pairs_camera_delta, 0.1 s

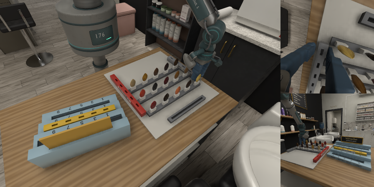R 292 -86 766, -2 65 76, -82 43 -39, 35. Base. Camera 551, 2 -65 -76

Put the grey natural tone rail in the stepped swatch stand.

position x=+2 y=-2 z=+1
